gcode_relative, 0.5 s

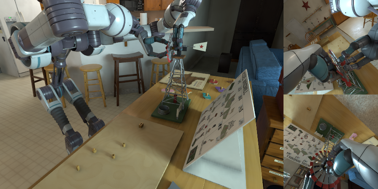R 659 250 326, 98 22 0, -2 7 -100, 21, tips 21 33 153, 34 75 155, 9 74 154. L 723 261 339, 2 -6 -100, -21 98 -6, 21, tips 22 -36 153, 29 -77 154, 6 -77 155. Camera 1108 -537 491, -56 71 -44, 79 61 -2

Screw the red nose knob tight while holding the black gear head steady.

T1 G91 G1 X-0.7 Y1.2 Z1.1 A28.2 B5.7 C1.7 S16.1
T1 M100 (thumb) 0.5 -0.1 -0.5
T1 M100 (index) 0.3 -1.8 0.3
T1 M100 (middle) 0.0 -2.1 -0.7
T2 G91 G1 X0.0 Y0.0 Z0.0 A0.0 B0.0 C0.0 S5.8
